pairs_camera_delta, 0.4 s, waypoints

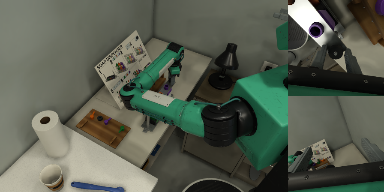R 657 -402 1200, -77 -43 48, 63 -39 67, 110. L 156 -92 1417, -1 67 74, -18 -73 66, 40. Base. Camera 1136, 1 -68 -74

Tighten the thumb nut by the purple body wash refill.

R: position x=+0 y=+0 z=+0 rotation rx=+0.1 ry=+0.0 rz=+0.0 | L: position x=+0 y=+0 z=+0 rotation rx=-0.2 ry=+12.0 rz=+13.1 grip=-40 | base forward=+0 left=+0 turn_left=+0.0
